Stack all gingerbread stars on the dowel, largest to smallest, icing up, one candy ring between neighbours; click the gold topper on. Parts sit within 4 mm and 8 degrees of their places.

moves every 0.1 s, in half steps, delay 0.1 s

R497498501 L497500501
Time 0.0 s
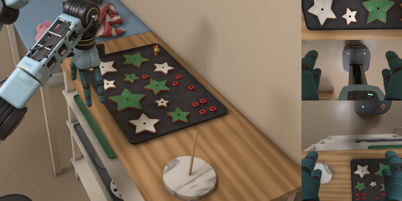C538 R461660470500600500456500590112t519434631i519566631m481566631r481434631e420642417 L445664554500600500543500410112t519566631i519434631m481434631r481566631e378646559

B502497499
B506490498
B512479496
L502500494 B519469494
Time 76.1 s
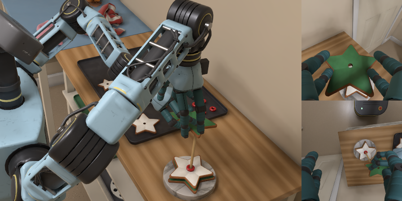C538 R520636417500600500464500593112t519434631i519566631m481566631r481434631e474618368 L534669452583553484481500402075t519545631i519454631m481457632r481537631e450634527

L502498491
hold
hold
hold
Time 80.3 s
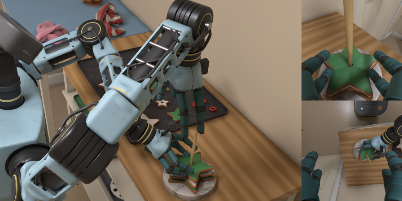C538 R520636417500600500464500593112t519434631i519566631m481566631r481434631e474618368 L534708448583553483480500402075t519545631i519454631m481456632r481537631e460651523

Lm500500499r500499500
Lt500502500i500498500m500498500r500502500
Lt500505500i500495500m500496500r500503500
Lt500511500i500489500m500489500r500513501
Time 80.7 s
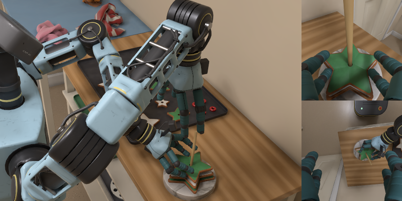C538 R520636417500600500464500593112t519434631i519566631m481566631r481434631e474618368 L534708448583553483480500402076t519546631i519454631m481455631r481539631e460651523

Lt500518500i500485501m500479500r500525501
Lt500515500m500482500r500523500
Li500491500
Lt500503500i500493499m500496499r500507498
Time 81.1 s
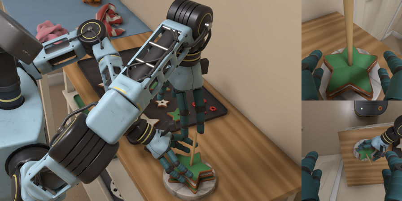C538 R520636417500600500464500593112t519434631i519566631m481566631r481434631e474618368 L534708448583553483480500402109t519564631i519439632m481436632r481561633e460651523

L492488501t500489500i500509499m500511500r500491499
L479468504i500510499r500490499e487474508
L456454519499498502500t500490499i500510499m500511499r500490499
L428456538499496504500t500490499i500510499m500509499r500490499
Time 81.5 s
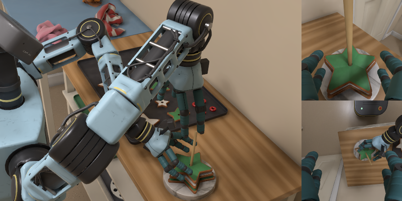C538 R520636417500600500464500593112t519434631i519566631m481566631r481434631e474618368 L532706448583553483480500402094t519555632i519445632m481444632r481556632e460650523

L432470569501494508500t500489498i500511498m500510499r500489499
L467492600502492514500t500488493i500512494m500512495r500488494
L507510626501488518500t500486486i500513487m500512489r500487488
L539524637502486521500t500484483i500517483m500517483r500483483e458504569
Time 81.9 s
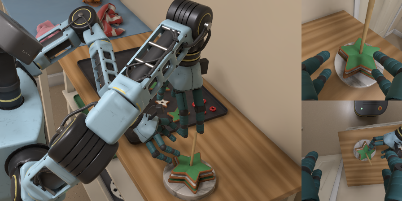C538 R520636417500600500464500593112t519434631i519566631m481566631r481434631e474618368 L524701459581557486483500402069t519542627i519457628m481456629r481543629e454644532

L551528641500484523500t500487486i500514485m500515484r500486485e464506558
L555528642502484524500t500491491i500510489m500512488r500489489
L557528643502482524500t500492495i500508493m500509492r500492492
L558528642502482524500t500492498i500508497m500508496r500492496
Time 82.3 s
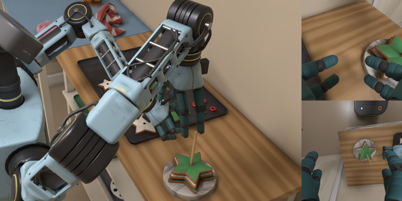C538 R520636417500600500464500593112t519434631i519566631m481566631r481434631e474618368 L531705478575565491490498401039t519527611i519472613m481471613r481528613e447645542

L558530642501482526500t500497499i500503498m500507498r500493498
L558528642502482524500t500497500i500503499m500502499r500497499
L558528642500484523500t500498499i500503498m500502498r500498498
L558530642500484523500t500495498i500507497m500505497r500495497
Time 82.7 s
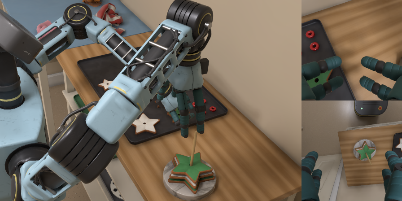C538 R520636417500600500464500593112t519434631i519566631m481566631r481434631e474618368 L542711503565576499500498400026t519520609i519478609m481479609r481521609e446649547

L557530643502484521500t500499499i500502499m500503499r500498499
L557530643502484521500t500497499i500504498m500506498r500494498
L553526633502486517500t500502501i500499501m500499501r500501501
L544522614503490512500
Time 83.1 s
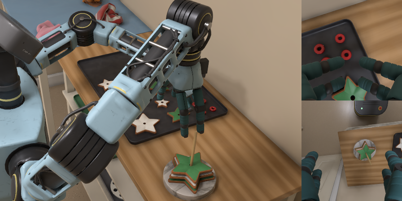C538 R520636417500600500464500593112t519434631i519566631m481566631r481434631e474618368 L551716526554584504509499400019t519517608i519482607m481483607r481517607e448655547

L530516583502494507500i500498502r500503502
L517510548m500499501
hold
L501500506
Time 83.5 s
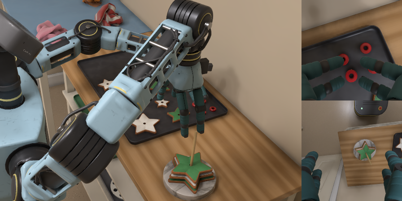C538 R520636417500600500464500593112t519434631i519566631m481566631r481434631e474618368 L556719539550586506512500401022t519519609i519481609m481481609r481519609e452662544

hold
hold
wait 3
L498498496
hold
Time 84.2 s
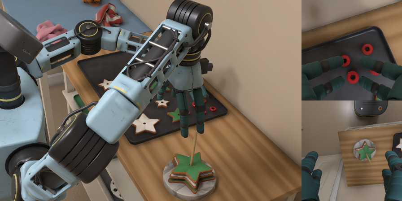C538 R520636417500600500464500593112t519434631i519566631m481566631r481434631e474618368 L556719539550586506512500401022t519519609i519481609m481481609r481519609e453662544

hold
hold
hold
L496512499
L496526499
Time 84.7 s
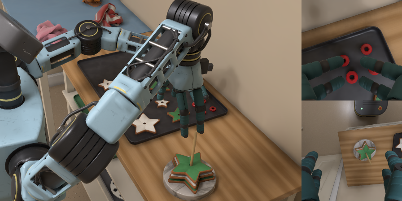C538 R520636417500600500464500593112t519434631i519566631m481566631r481434631e474618368 L557719539550586506512500401022t519519609i519481609m481481609r481519609e453662544

L494534498
L496534499
L496524499
hold
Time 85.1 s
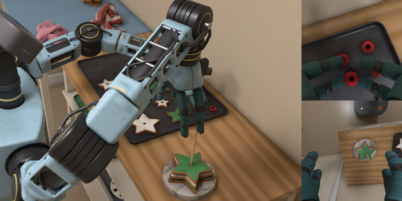C538 R520636417500600500464500593112t519434631i519566631m481566631r481434631e474618368 L556724539550586506512500401022t519519609i519481609m481481609r481519609e453664544

hold
L498500499
hold
hold
L500498500499500502500t500495500i500505500m500505500r500495500
